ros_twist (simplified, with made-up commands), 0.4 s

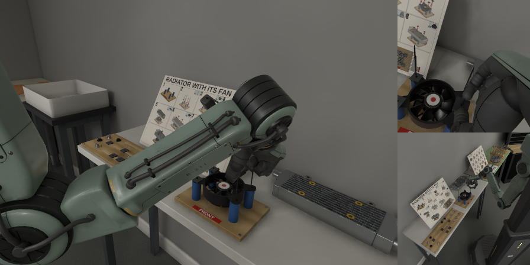R 458 267 135, -26 21 -94, 64 77 0, 8, tips 23 36 129, 24 73 131, 8 53 81, -13 50 73. Base. Camera 384 -228 445, -5 92 -39, 100 7 4

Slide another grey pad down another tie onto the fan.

twist: {linear: {x: 0.002, y: 0.000, z: -0.133}, angular: {x: 0.00, y: 0.00, z: 0.00}}
gripper: {position: 0.004}
thumb: {thumb_x: 0.000, thumb_y: 0.000, thumb_z: 0.000}
index: {index_x: 0.000, index_y: 0.000, index_z: 0.000}
middle: {middle_x: 0.000, middle_y: 0.000, middle_z: 0.000}
ring: {ring_x: 0.000, ring_y: 0.000, ring_z: 0.000}
cmd_vel: {linear: {x: 0.000, y: 0.000}, angular: {z: 0.000}}
